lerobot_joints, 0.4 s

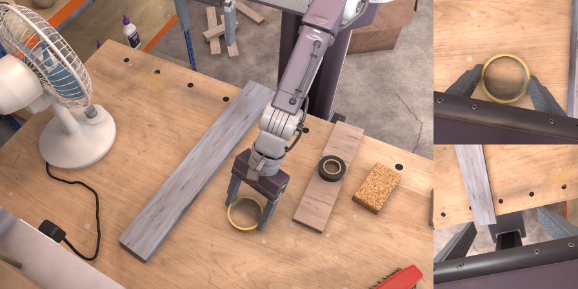R joints -16 16 103 0 60 16, 396 -92 247, 0 0 -100, 0 -100 0, 110. L joints -3 72 57 9 26 -16, 666 144 21, 41 -8 -91, -20 -98 0, 81. Torso joints 753. Camera 960 320 840, -43 -34 -84, -50 86 -9
{"right_j1.pos": -15.9, "right_j2.pos": 16.5, "right_j3.pos": 103.3, "right_j4.pos": 0.0, "right_j5.pos": 60.2, "right_j6.pos": 15.9, "right_grip.pos": 100, "left_j1.pos": -2.5, "left_j2.pos": 72.4, "left_j3.pos": 57.4, "left_j4.pos": 8.7, "left_j5.pos": 25.7, "left_j6.pos": -16.1, "left_grip.pos": 73, "t1.pos": 753.0}

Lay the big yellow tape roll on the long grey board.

{"right_j1.pos": -15.9, "right_j2.pos": 16.4, "right_j3.pos": 103.4, "right_j4.pos": 0.0, "right_j5.pos": 60.2, "right_j6.pos": 15.9, "right_grip.pos": 100, "left_j1.pos": -2.5, "left_j2.pos": 70.9, "left_j3.pos": 58.1, "left_j4.pos": 8.6, "left_j5.pos": 26.6, "left_j6.pos": -15.9, "left_grip.pos": 64, "t1.pos": 753.0}
